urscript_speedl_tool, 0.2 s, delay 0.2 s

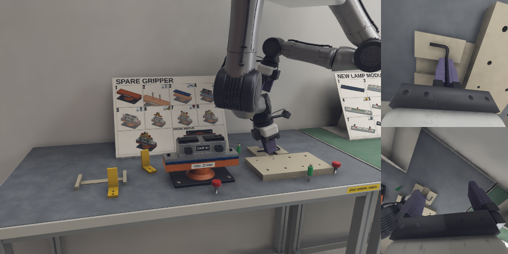R 290 183 1157, -18 97 13, 58 0 82, 94. L 291 368 973, 32 95 7, 22 0 -98, 5. Base. Camera 392, 0 28 96, 100 0 0

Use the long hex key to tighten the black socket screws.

speedl(in_tool([0.000, 0.000, 0.000, 0.00, 0.00, 0.00]), a=5) # right
rq_move(0) # right
speedl(in_tool([-0.001, 0.001, -0.001, 0.00, -0.03, 0.01]), a=5) # left
rq_move(212) # left
set_base([0.000, 0.000, 0.00])
